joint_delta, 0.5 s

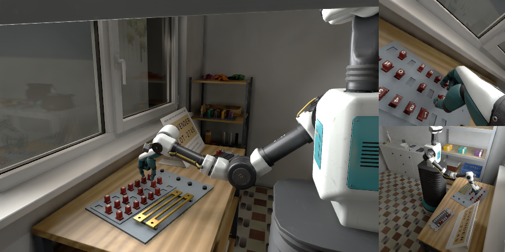R joints 47 -6 67 -17 -74 19, 677 -206 82, 0 0 -100, 96 -28 0, 22, tips 15 21 124, 15 72 126, 7 44 74, -10 40 66, -21 39 60. Torso joints 287. Base. Camera 217 627 544, 30 -92 -25, -95 -32 2

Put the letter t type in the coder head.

R525462409455556544499t500500500i500500500m500500500r500500500l500500500 B500500500
